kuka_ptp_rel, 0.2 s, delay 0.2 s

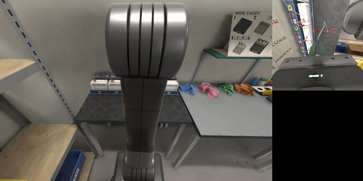R joints 1 10 67 9 88 83, 504 -40 390, 25 15 -96, -96 -10 -27, 11. Torso joints 368. Base. Head 3 38. Camera -83 4 623, 79 4 -62, 5 -100 0

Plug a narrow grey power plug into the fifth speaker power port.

PTP_REL {A1 -1.42, A2 -0.30, A3 -5.63, A4 -4.22, A5 3.14, A6 -1.96}
GRIP(0.1)
